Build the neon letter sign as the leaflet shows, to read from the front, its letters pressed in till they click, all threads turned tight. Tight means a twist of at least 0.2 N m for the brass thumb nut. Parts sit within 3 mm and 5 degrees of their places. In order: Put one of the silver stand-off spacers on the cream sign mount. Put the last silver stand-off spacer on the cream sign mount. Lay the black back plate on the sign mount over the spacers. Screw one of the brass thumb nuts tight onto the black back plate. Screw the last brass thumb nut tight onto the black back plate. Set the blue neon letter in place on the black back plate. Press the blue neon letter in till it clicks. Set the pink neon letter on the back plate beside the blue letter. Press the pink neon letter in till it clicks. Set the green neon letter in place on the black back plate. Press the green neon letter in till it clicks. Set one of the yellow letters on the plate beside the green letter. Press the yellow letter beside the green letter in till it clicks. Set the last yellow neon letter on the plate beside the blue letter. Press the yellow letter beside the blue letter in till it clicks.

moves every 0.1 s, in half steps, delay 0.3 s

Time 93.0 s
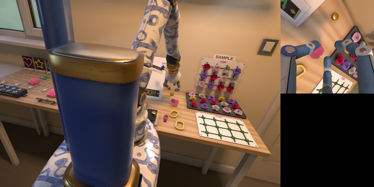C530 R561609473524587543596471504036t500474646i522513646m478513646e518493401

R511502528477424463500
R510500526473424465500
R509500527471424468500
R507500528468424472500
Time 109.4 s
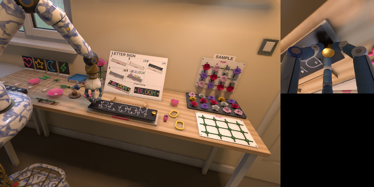C530 R441626441500600500487500599019t500484645i516509646m484510645e400502407

R499500503500614500500
R499500503500612500500
R499500503500612500500e486502524
R499500503500614500500
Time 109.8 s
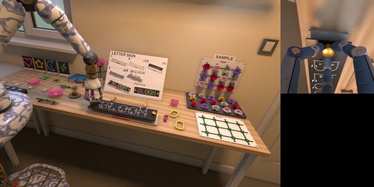C530 R440626442500600499567501574019t500484645i516509645m484510645e395502414

R499500503500614500500
R499500503500614500500
R499500503500612500500
R501500502500612500500
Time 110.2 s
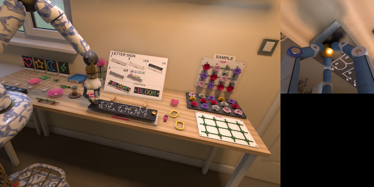C530 R440626442499600499600501497019t500484645i516509645m484510645e392502420

R502500503500614500500
R502500503500614500500
R501500502500614500500
R501500502500614500500
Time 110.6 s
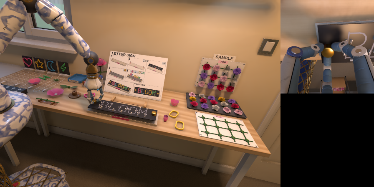C530 R440626442499600500563500423019t500484645i516509645m484510645e388503427

R501500502500612500500
R501500502500612500500
R501500502498614501500
R501500502498614501500
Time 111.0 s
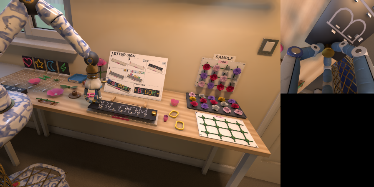C530 R441626442499600500493500400019t500485645i516509645m484510645e384506434

R500500500500614500500
R500500500500606500500t500512495i480490489m518487490
R498500501500566500500
R499500503
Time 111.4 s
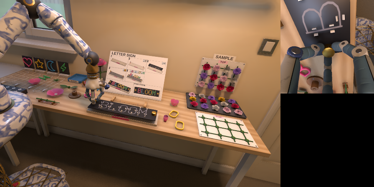C530 R441626442499600500414499449019t500485645i516509646m484511645e380510442

hold
hold
R500500500500500500500
hold
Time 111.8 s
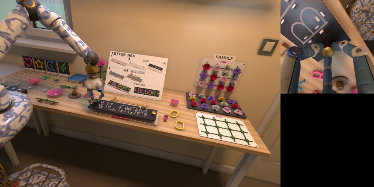C530 R441626442500600500401500487019t500484646i517509646m485510645e378513446

Rt500513493i479491488m517488489
hold
R500500500500500500500
hold
hold
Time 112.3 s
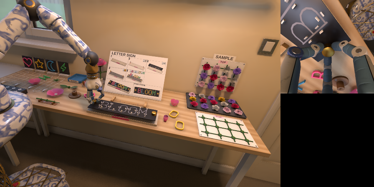C530 R441626442500600500401500488019t500484646i517509646m485510646e377513446

hold
R501500502501486502500t500509496i485493492m512491493
R499502503499468503500t500503499i495498498m504497498
R499502503498434501500t500499500i501500500m500501500
R497500502500402500500t500498500m500501500
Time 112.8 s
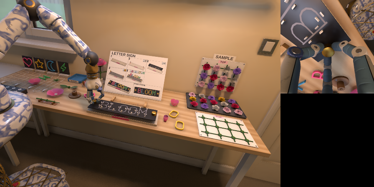C530 R441626442500600500401500488019t500484646i516509646m484510646e377513446

R497500499500386500500t500498500i501500500m499501500
R497500499500384500500t500498500i502500500m498502500
R499498498500386500500t500497500i503500500m497502500
R499498498500386500500
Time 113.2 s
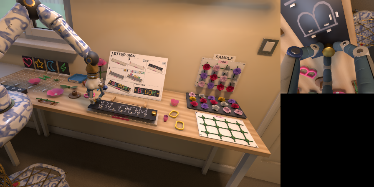C530 R441626442499600499416499446023t500482646i518512646m483510646e380511442

R500498500500386500500t500497500i501500500m499500500
R500498500500386500500t500497500m499500500
R502498499500386500500
R499500498500386500500t500498500
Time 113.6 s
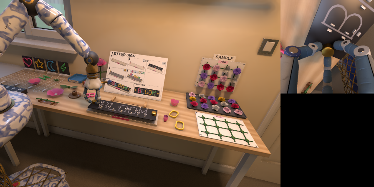C530 R441626442500600499487499401029t500479646i521512646m480512646e383506435

R500500500500388500500i500501500
R500500500501388502500
R502498499501386502500
R501498497500386500500
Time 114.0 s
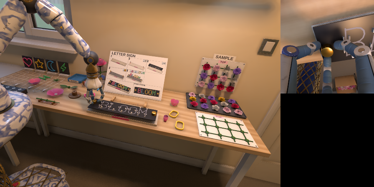C530 R441626442500600499559499419031t500476646i521512646m480512646e387504428

R499500498500388500500
R500500500500388500500
R500500500500386500500
R500500500500386500500
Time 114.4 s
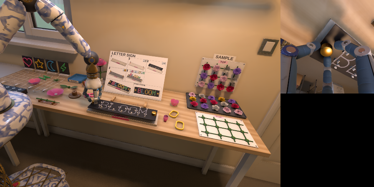C530 R441626442500600500600500503032t500476646i521512646m480512646e391502421

R500500500500388500500
R500500500500388500500
R500500500500386500500
R500500500500386500500
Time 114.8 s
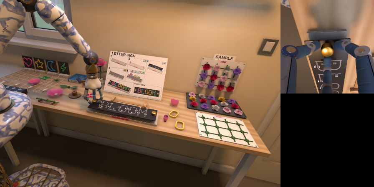C530 R441626442500600500563500578032t500476646i521512646m480512646e395502415

R500500500500388500500e521506465
R499500498498388501500
R499500498500386500500
R500500500500386500500
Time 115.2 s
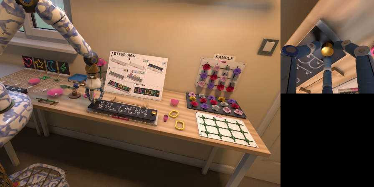C530 R441626442500600500482500598032t500476646i521512646m480512646e399502408

R500500500500388500500
R500500500500388500500
R500500500500386500500
R499500498500386500500
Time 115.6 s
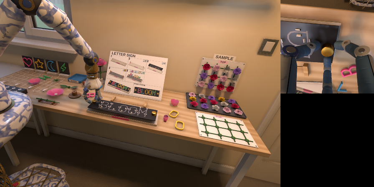C530 R441626442499600500420500560032t500476646i521512646m480512646e403504401

R500500500500388500500
R499500498500396500500
R500500500500434500500
hold
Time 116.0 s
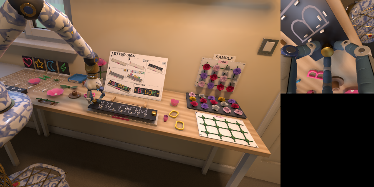C530 R441626442500600500405499468032t500476646i521512646m480512646e407507394

hold
R500500500500500500500
hold
hold
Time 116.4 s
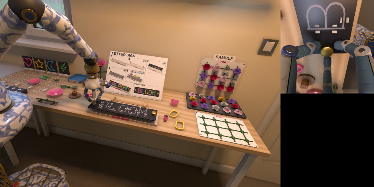C530 R441626442500600499433499426032t500476646i521512646m480512646e410509390

Rt500502500i498498500m501499500
Rt500504500i496497500m503498500
hold
Rt500504500i496498500m503498500
Rt500504500i496498500m503498500
Rt500499500i496498500m503498500
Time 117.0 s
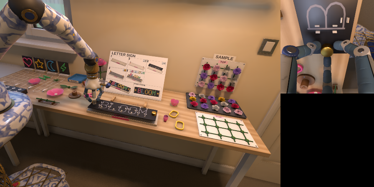C530 R441626442500600499433499426029t500477646i519511647m480512646e410509390

Rt500503498i495497497m504498498
Rt500509496i488493493m511493494
Rt500516493i481489488m518489489
R500498500t500516493m518489489
R500498500500502500500i481490489
R500498500500512500500t500514493
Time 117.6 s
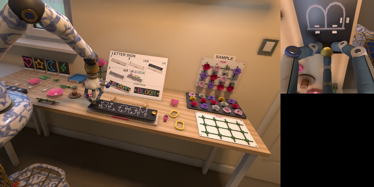C530 R441626442500600499433499426022t500481646i516509646m484510646e410509390

R500498500500528500500
R500498500500562500500
R500498500500596500500
R500498500500612500500
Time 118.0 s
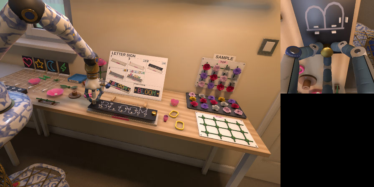C530 R441626442500600499428499431020t500482646i515508646m484510646e410509391

R500498500500614500500
R501498502500614500500
R501498502500614500500
R501496502500614500500
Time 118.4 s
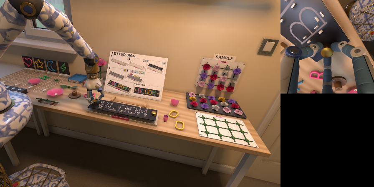C530 R441626442499600500400499495020t500482646i515508646m484510646e406506396

R501498502500612500500
R501498502500612500500e484494525
R501496502499614498500
R501498502500614500500m517487490
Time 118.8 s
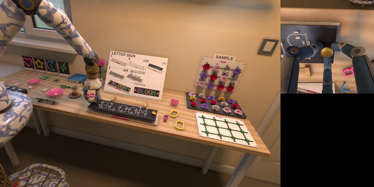C530 R441626442499600500431499572020t500482646i515508646m484510646e402504403

R501498502500614500500
R503496501500614500500
R502498499500614500500
R500498500500612500500
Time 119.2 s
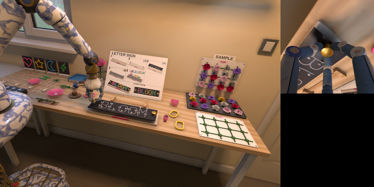C530 R440626442499600500499500600020t500482646i515508646m484510645e398502409

R500498500500612500500
R500498500500614500500
R500498500500614500500
R500498500500614500500
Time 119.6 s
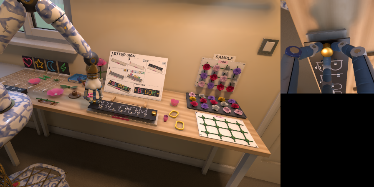C530 R441626442499600500581501558020t500481646i515508646m484508646e395502416

R500498500500614500500m518490489
R500498500500612500500
R498498501500612500500
R498498501500614500500
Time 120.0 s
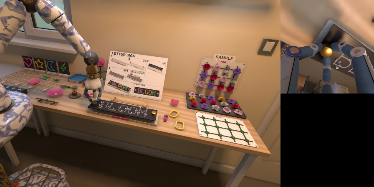C530 R441627442499600500599501486020t500481646i514509646m484508646e391503422

R498498501500614500500
R498498501500612500500
R498498501500612500500
R498498501500614500500
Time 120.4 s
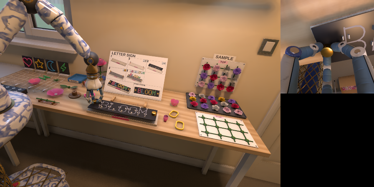C530 R441627442499600500545500411020t500482646i514509646m484509646e387504429

R499498503500614500500
R498498504500612500500e483516531
R499498503500612500500
R499498503501614502500
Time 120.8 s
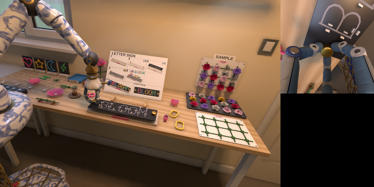C530 R441627442500600500461500408020t500482646i515509646m484509646e383507437

R499498503501606502500
R499498503500566500500
hold
hold
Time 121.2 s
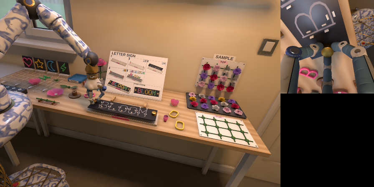C530 R441627442500600500405500468020t500482645i515509646m485510646e379511443

hold
R500500500500500500500
hold
hold
hold
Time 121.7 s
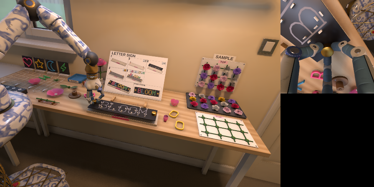C530 R441627442500600500401500487020t500482646i516509646m485509646e377513446

R500500500500500500500
hold
hold
hold
R499498503500484500500t500509496i486492493m512491493
